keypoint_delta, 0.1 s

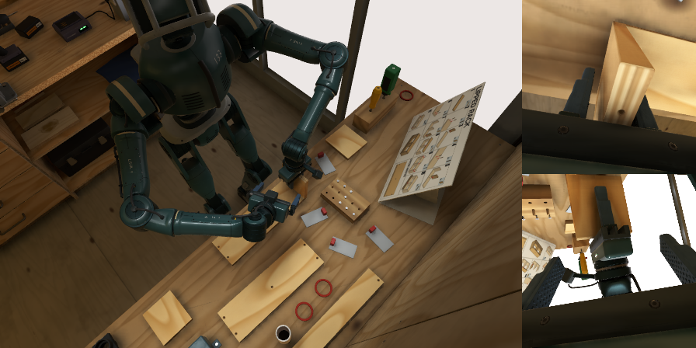R -20 959 466, 31 58 75, -93 0 38, 110. L 34 1085 567, 1 100 0, -74 1 -67, 34. Base. Camera 1147, -7 87 49, 100 8 0

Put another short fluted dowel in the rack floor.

R500501500 L500491500500500500500500500 B500500500
